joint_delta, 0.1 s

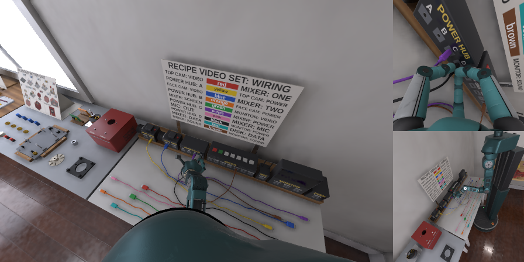R joints 22 -10 115 25 -63 57, 480 -159 83, 66 -56 -50, -37 -83 43, 5, tips 0 -16 151, 1 0 145, -13 8 151. Torso joints 753. Base. Head -18 50. Camera 104 -24 794, 61 -20 -76, -30 -95 0

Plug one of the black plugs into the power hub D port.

R492487545488475522499t500500500i499500500m500499500
